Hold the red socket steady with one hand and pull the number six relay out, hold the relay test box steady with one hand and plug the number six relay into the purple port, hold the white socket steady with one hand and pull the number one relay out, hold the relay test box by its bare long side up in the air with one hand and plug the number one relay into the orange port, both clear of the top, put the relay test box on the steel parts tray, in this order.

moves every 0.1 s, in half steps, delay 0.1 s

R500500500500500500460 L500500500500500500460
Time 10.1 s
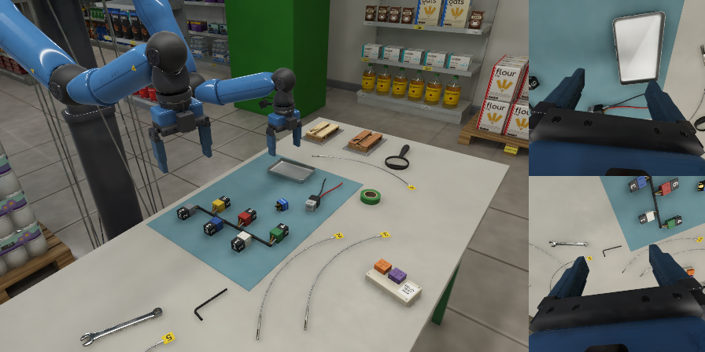C532 R455597424500600500581500559094e388563460 L513644523500600500581500559094e438595549

R492506500499504494460 L489500495500496502460
R481514502498512483460 L475500486501492504460
R456528504501524480500 L447502471502484509500
R428546508511538480462 L418504454503474515500
R409558509520546484500 L401506442502466519500
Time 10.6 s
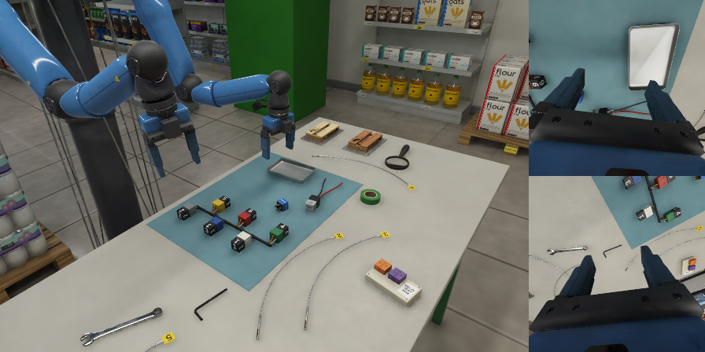C532 R449602425512599500587490548064e380572462 L505644518495600501574503567094e435596548

R401562509525550491500 L393508438503464521500
R401562511528550496500 L392506437501464521466
R402564514531548499500 L394508436497464520500
R402564514533546502500 L396508436497462520500
R400562513532546505500 L394506436501462523500
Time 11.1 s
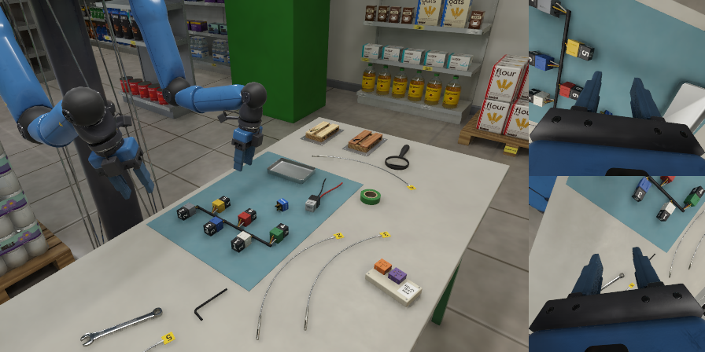C532 R422619428522596517598478499048e355590467 L476646500477597497546513588046e425598548

R400562513533546508500 L390506435503464523500
R400562513533544508500 L390506435504464526500
R401562511530544505500 L392506435504464526500
R403562510527548500500 L394506434503464523500
R406562508523550497500 L394506434501462523500
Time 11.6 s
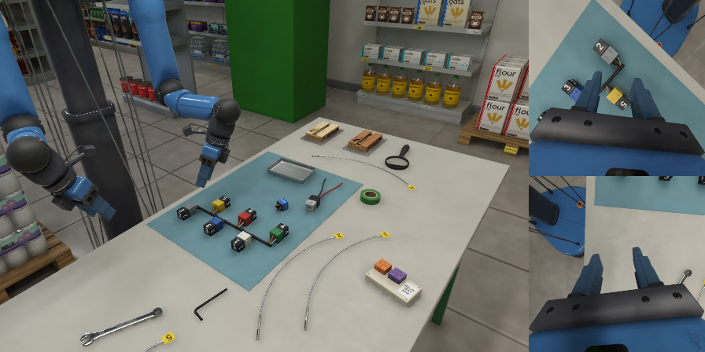C532 R394637431529589534587490452048e336597476 L446648483459591490510515598046e419599549

R406560508521550497500 L394504434501462523500
R418552507517544498500 L394504434501462523500
R435542505515534499500 L395504432501462523500
R460528503508520500500 L395506432503462523500
R484512500504508501500 L397506430501462521500
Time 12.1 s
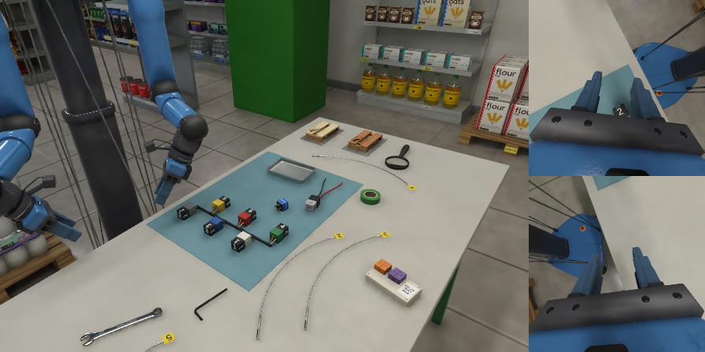C532 R372651433546582534560499420048e325600489 L417650464448582476472511595046e414599551

R496502499 L401506431501464521500
L405504434501464521500
L420502446500470516500
L447500465499480512500
L472498481498488508500
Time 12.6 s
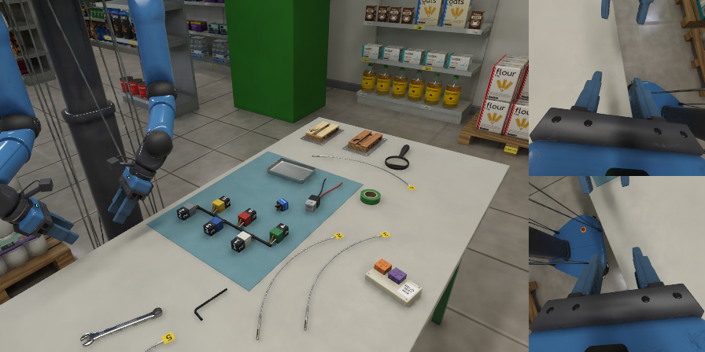C532 R371652433546582534559500419048e324600490 L392651448444574461444501583046e412599549

hold
L500500498
hold
hold
hold
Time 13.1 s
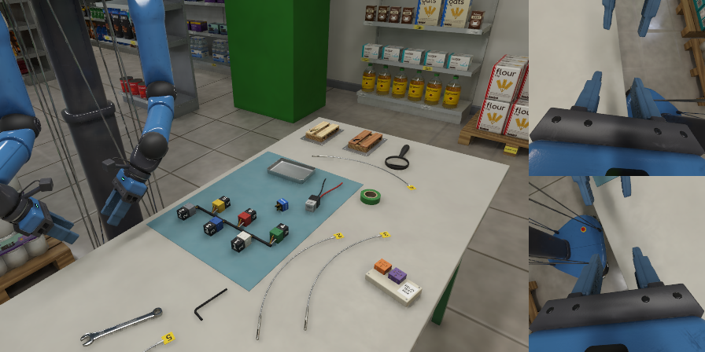C532 R371652433546582534559500419048e324600490 L390651447444572459441500581046e411599549

hold
B503506503
B509515507
B514525512
B519534516
B523542520
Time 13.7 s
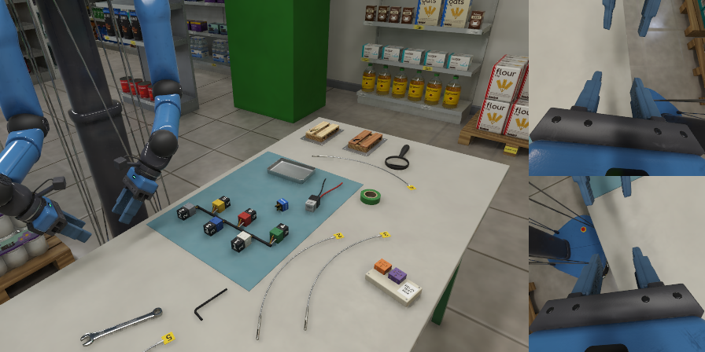C532 R382652434546581536561500421048e332600491 L400651448446572457439500579046e418599551

B527548523
B529553525
B530556527
B530557527
B530556527
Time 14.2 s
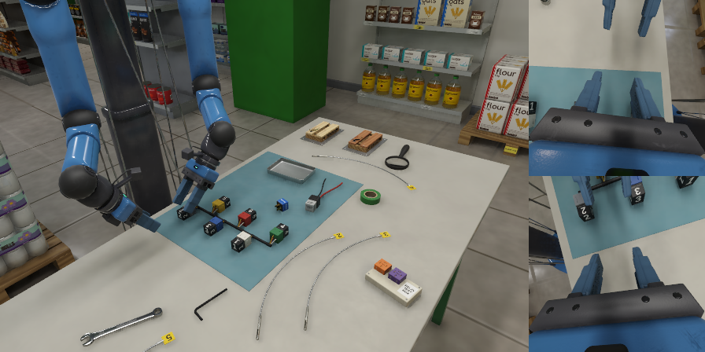C532 R425652443542582540569500427048e368600494 L442651458449572452432500573046e448599562

B529554526
B527550524
B525544521
B521537518
B515528514
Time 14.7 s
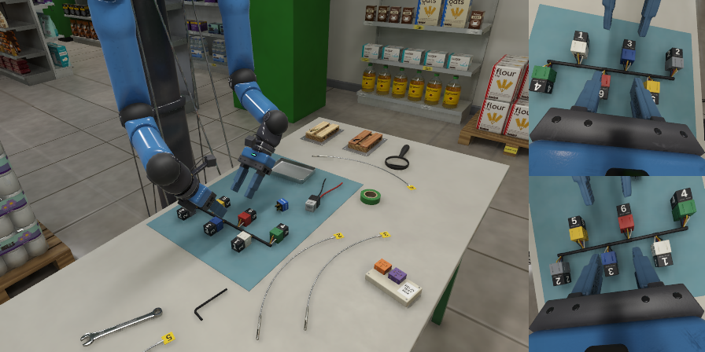C532 R466652455538582543575501434048e404600500 L481651472454572448425500566046e478599576

B510519509
B505509504
hold
hold
hold
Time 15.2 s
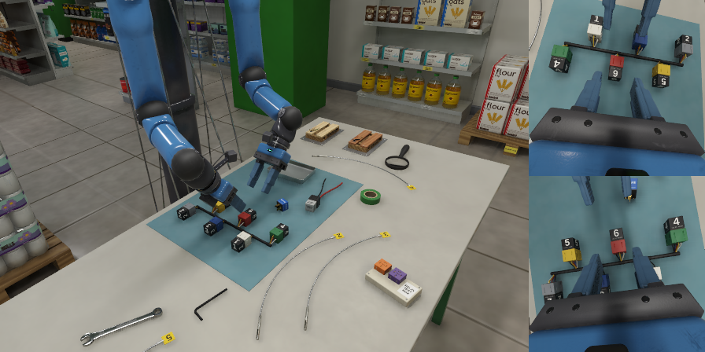C532 R475652459537582544576500436048e416600503 L490651476455572447424500565046e487599581

hold
hold
hold
hold
hold
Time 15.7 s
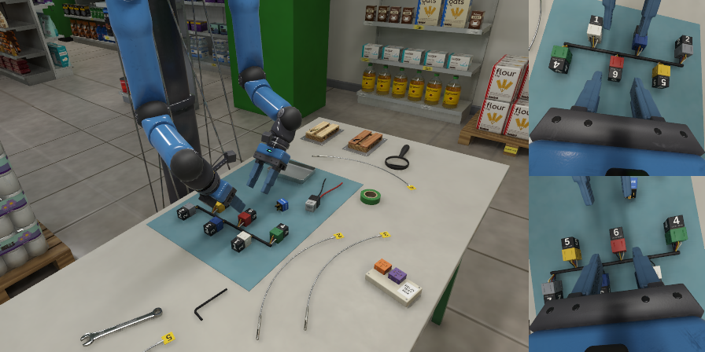C532 R475652459537582544576500435048e416600503 L490651476455572447424500565046e487599581

hold
R500512502 L499512498
R505526505 L499526498
R510542509 L495542495
R514552510498500500500 L494556492500498500500
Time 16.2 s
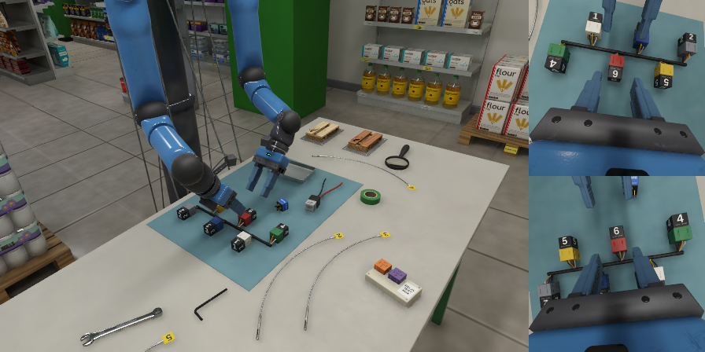C532 R475656459537582544576500436048e416600503 L489655475455572447424500565046e487599580

R513552513 L491552488
R513542515 L488542483
R511534515 L484532482
R511526513 L485524484
R510518511 L490516489
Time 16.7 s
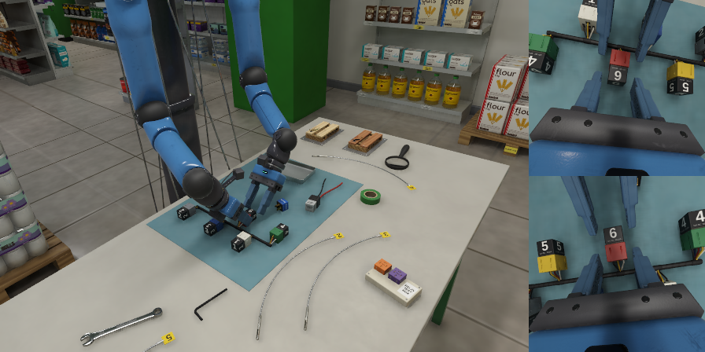C532 R479668463537582544577500436048e416600503 L486668471456572447423500564046e488598574

R505510505 L494510492
R501504502 L497504495
hold
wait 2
L501500502
R502500500500500500460 L501500502500500500460
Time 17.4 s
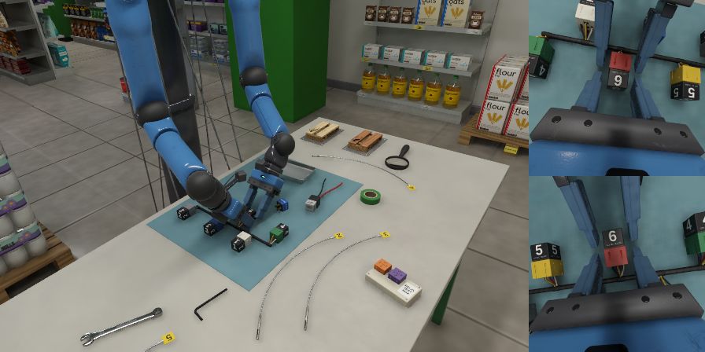C532 R480670464537582544576500436048e416600503 L485670470456572447423500564046e488598572

R502500500500498500460 L501500502500500500460
R502498500500498500460 L500500502500500500460
R500498500500500500460 L500500500500500500460
R500500500500500500470 L500500500500500500471
hold
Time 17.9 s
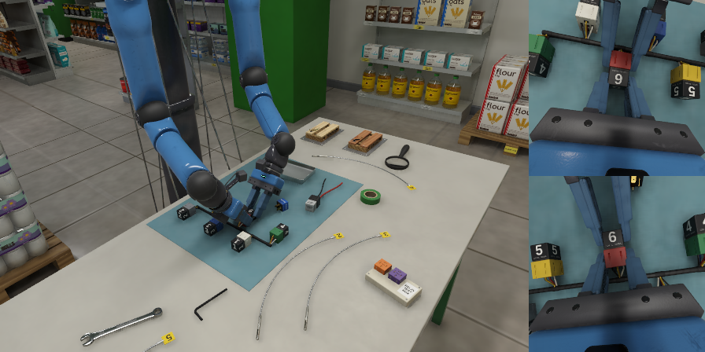C532 R480670464537582544577500436029e416600503 L485670470456572446423500564027e488598572

L500500502500498500500
R497498495498502501500 L502500509500492498500
R494496490 L505500514502488499500
R493496488497502503500 L507502514497498503500
L510502511492510506500
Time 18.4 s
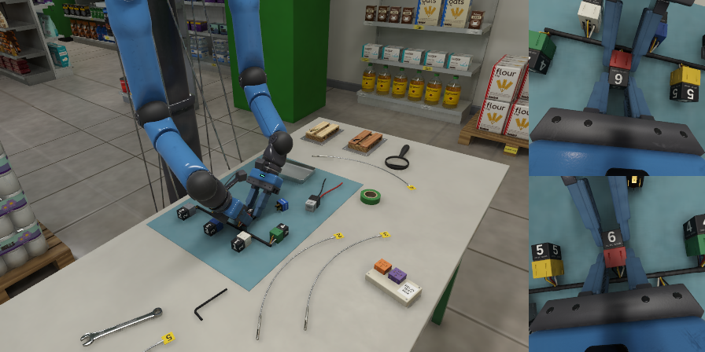C532 R480670464536582544577500436029e416600503 L485670470457570444421500561027e488598574

L514502511500516500500
R495498486 L514500511511516490500
L509500514517504488500
L507500516515490487500
L506500518505482495500
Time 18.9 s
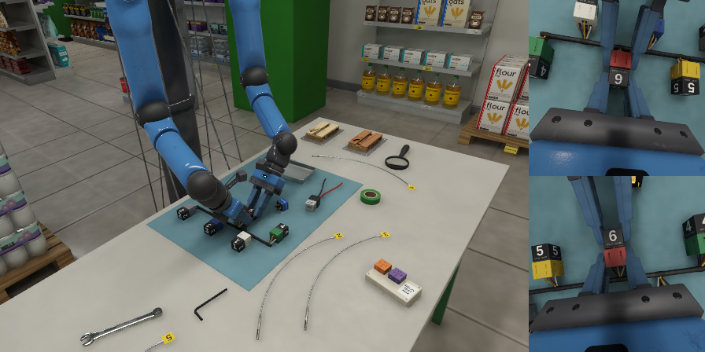C532 R480670464536582545577500436029e416600503 L485669470457575450424500565027e488598572

L508504518495484505500
L509506514489496510500
L512504511490510508500
L514502511500518500500
L513500513511518490500
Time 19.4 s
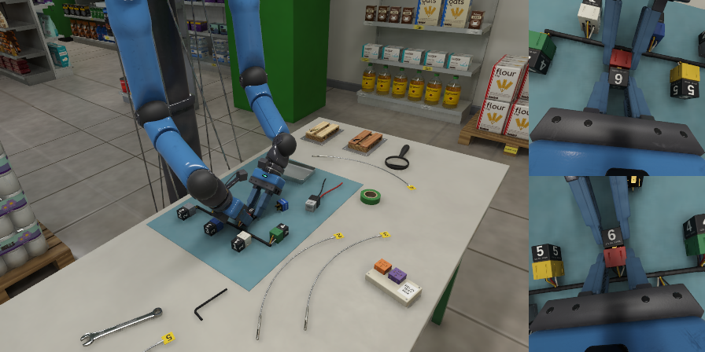C532 R480670464536582543576500436029e416600503 L485670471454568444423500564027e488598574

L509498514516506485500
L507498516515490487500
L508502518505482495500
L508504518495482505500
L510506517489496510500
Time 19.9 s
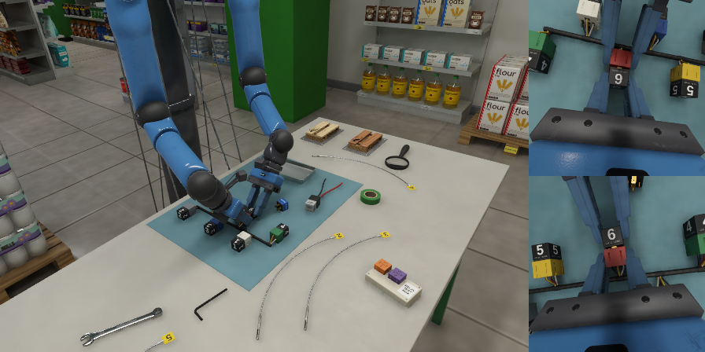C532 R480670464536582544577500436029e417600502 L485669471459574446421501561027e488598574

L513506513490512508500
L514502511500518500500
L514500511511516490500
L509498514516504485500
L508500518515490487500
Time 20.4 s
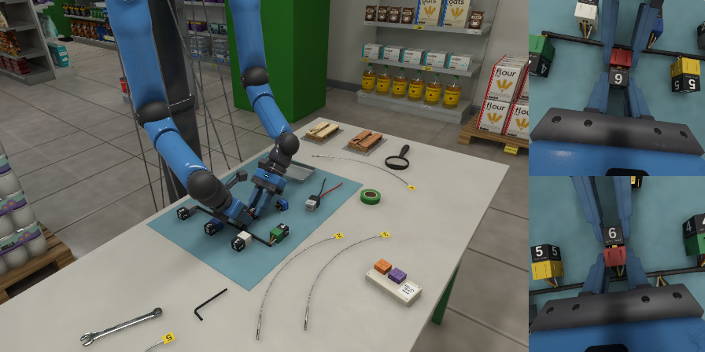C532 R480670464537582544577500436029e416600503 L486669471455574450426501567027e489598572

L508502518505482495500
L508504518495484505500
L511506515489496510500
L513506513490510508500
L514502511502518499500
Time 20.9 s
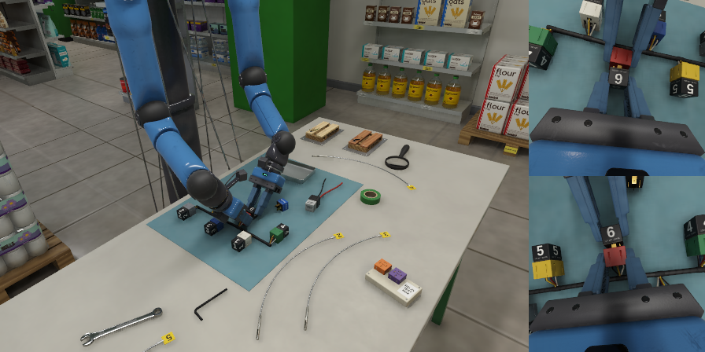C532 R480670465536582544577500436029e416600503 L486670472455569443421500562027e488599575

L514500511513518489500
L511500515516504485500
L507500516515490487500
L501496504508490492500
L500496500503496497500
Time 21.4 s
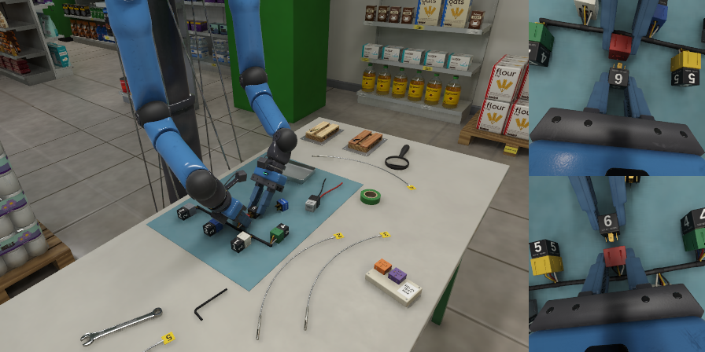C532 R479669463536583543577500436029e417600502 L488670474459577452424500565027e488598574

hold
hold
R501500502500500498519 L503496503497500503500
R501500504 L506488508492500506500
R501500504502500499500 L511470513490500508500
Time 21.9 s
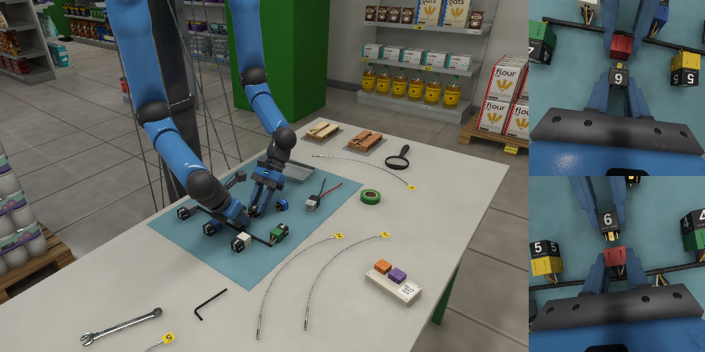C532 R480670463536583543577500436029e416600503 L488669474459577451423500564027e488598575

R503500507 L517452516490502506500
R500496502 L524436510488510497500
R495488495 L534426502483522484500
R487468485 L553426492474540469500
R483448477500498500538 L572430484465558457500
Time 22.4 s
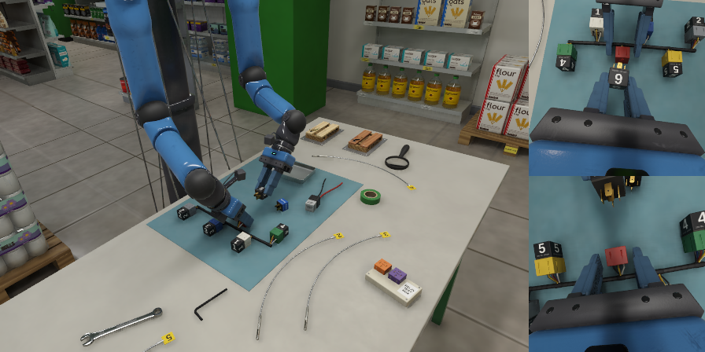C532 R479667463537582544577500436048e416600503 L496653477456572446432513572027e487599580

R490430473495490497500 L581434478459566449500
R501424471485476492500 L586434477457568447500
R521436472473456485500 L585434479457570447500
R544450471462436479500 L585434479457570447500
R554460470456424477500 L585434479456570444500
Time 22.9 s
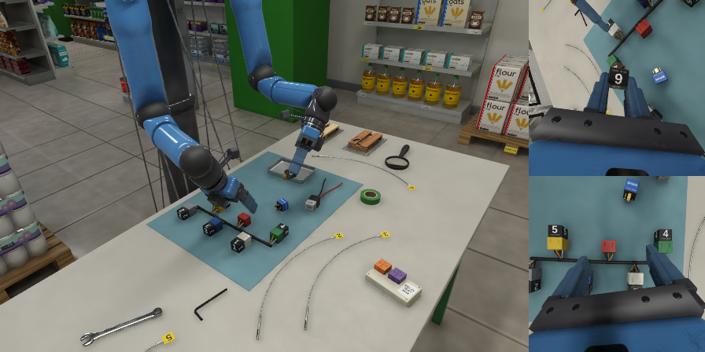C532 R480650455534586539589484458086e417599501 L518634471457571445504562578027e496597570

R559464467454418477500 L585434479456570444500
R561464467454416479500 L585434479457570447500
R561464469456416479500 L585434479457570447500
R559466469457414482500 L585434481455568446500
R559466469456414485500 L583432481455568446500
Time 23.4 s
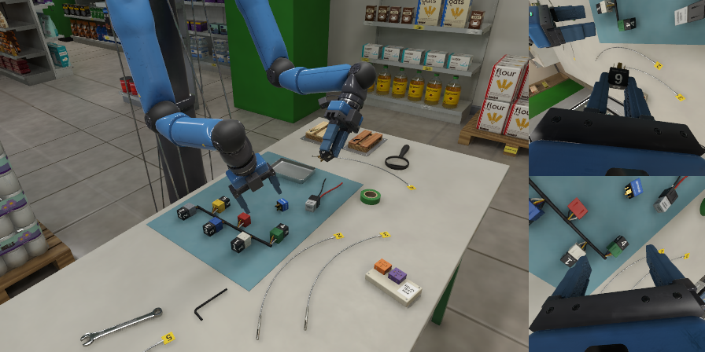C532 R497640446527593524583465544086e427598492 L542616465456570444575563521027e512589557

R559464469456414487500 L583432479456570444500
R559464469457412490500 L583434481456568444500
R559464469458412494500 L578438482459564449500
R559462467458412496500 L568446483465556455500
R559464467459410499500 L546462488476538470500
